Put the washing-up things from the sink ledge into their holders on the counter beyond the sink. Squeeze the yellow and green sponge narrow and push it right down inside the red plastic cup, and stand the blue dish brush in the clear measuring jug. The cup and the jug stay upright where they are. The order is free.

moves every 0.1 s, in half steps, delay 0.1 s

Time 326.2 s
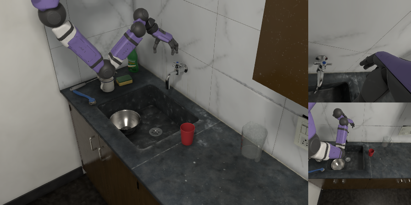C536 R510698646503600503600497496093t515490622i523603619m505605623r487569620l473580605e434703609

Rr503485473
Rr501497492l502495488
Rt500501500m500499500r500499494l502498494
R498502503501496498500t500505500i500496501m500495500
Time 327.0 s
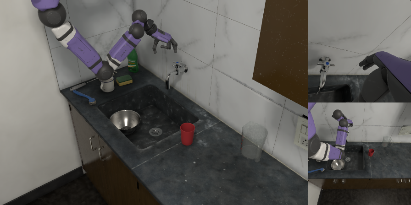C536 R508699648506600505600493503089t515495622i524600620m506600623r491531578l481532571e431705608

R475514531507468485500m500498500
R474516533507466485500
R473520534507466485500
R470524537505466484500
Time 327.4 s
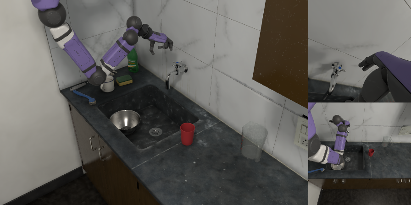C536 R504702655515598512595482526084t515498622i524597621m506597623r491531578l481532571e421710604

R470524540504466483500
R468528541504466483500
R466532542503466484500
R464536545500468484500
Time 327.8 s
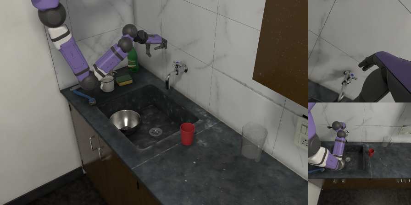C536 R497707664523595520582470549084t515498622i524597621m506597623r491531578l481532571e411713600

R464536548500468484500
R460542550498466483500
R462546551495466483500
R456550552494468485500
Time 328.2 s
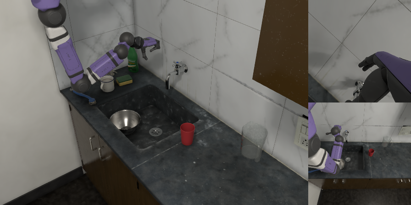C536 R490715674528592525563462568084t515498622i524597621m506597623r491531578l481532571e402715598

R456550552494468485500
R455554553493466484500
R453556555491466485500
R452558557490468487500
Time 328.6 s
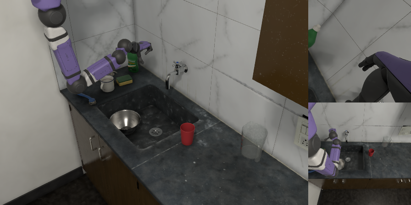C536 R480726686533590528539460583084t515498622i524597621m506597623r491531578l481532571e398716596

R451558555490468487500
R451560555488468486500
R451562555487468487500
R448562556486468489500
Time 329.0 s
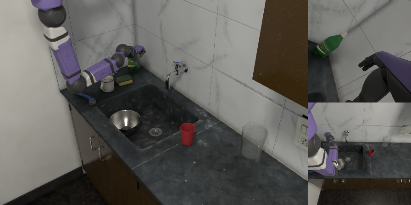C536 R470739698535589529513465593084t515498622i524597621m506597623r491531578l481532571e398716598

R446562554484468488500
R448564553483468489500
R450564552482468491500
R451564548482470491500
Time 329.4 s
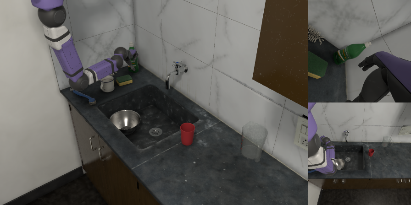C536 R458753710536589527487476596084t515498622i524597621m506597623r491531578l481532571e400715603

R451566545482470491500
R457566537481472492500
R465562531481476492500
R474554520487482494500
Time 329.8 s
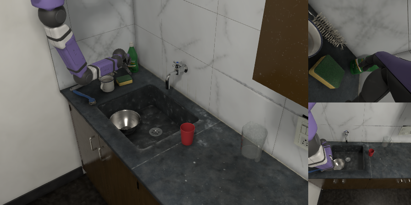C536 R448768720537590522465492593084t515498622i524597621m506597623r491531578l481532571e404712613

R484542510491488498500
R495526503496494499500
R498510503
R498502499
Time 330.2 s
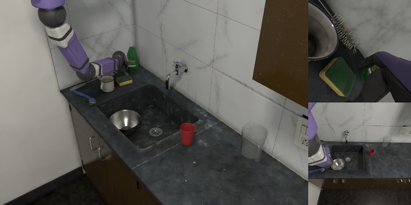C536 R444777723538591519455500589084t515498622i524597621m506597623r491531578l481532571e406710618

hold
hold
R499506502
R498516506
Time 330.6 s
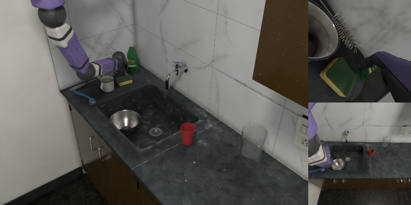C536 R444777723538591519455500589084t515498622i524597621m506597623r491531578l481532571e406710618

R495528509500498500500
R497534510
R498538506
R499538502
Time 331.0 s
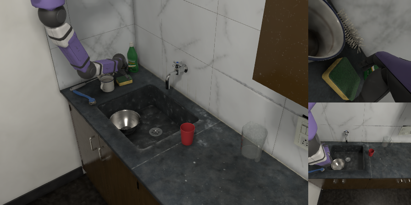C536 R444783725538591519455500589084t515498622i524597621m506597623r491531578l481532571e407709621

R500532500
R500524500
R498516499
hold
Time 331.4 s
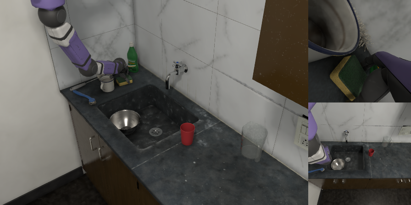C536 R443790725538591519455500589084t515498622i524597621m506597623r491531578l481532571e409708624

hold
Ri500496501m500499500
Rt500509500i500481502m500491500
Rt500512500i500480502m500488500
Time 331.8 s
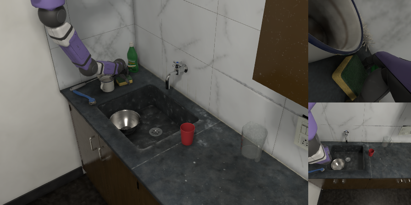C536 R443791725538591519455500589081t515498622i524594622m506596623r491531578l481532571e409708624

Rt500511500i500485501m500488500
Rt500509500i500491500m500488500
Rt500508500m500488500
Rt500509500i500495500m500488500
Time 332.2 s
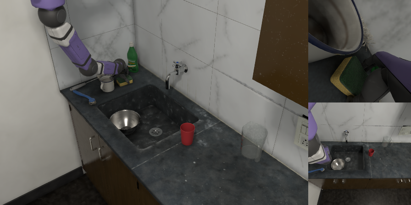C536 R443791725538591519455500589055t515508622i524577623m506580623r491531578l481532571e409708624

Rt500497500i499488500m500487500
Ri499483498m500486499
Ri500487499m500485499
Ri500491499m500492499
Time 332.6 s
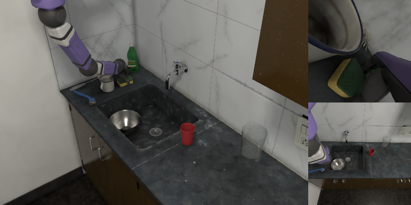C536 R443791725538591519455500589048t515504623i524566623m506568624r491531578l481532571e409708624

Ri500499500m500492499
Rt500516499i498493499m500492497r500500499
Rt502536494i497484496m499483492r500499496l501500497
Rt504552484i496474491m498475486l502499496
